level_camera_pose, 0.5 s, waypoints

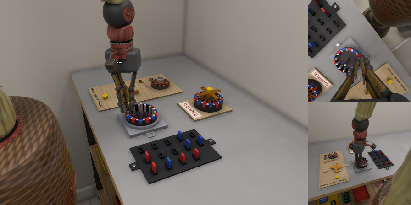R -86 412 682, 2 100 -1, -97 3 24, 10. Camera 471, 0 51 86, 100 1 0
R479603420502600499403503524010

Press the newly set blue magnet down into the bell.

R478601420502600499403503524014
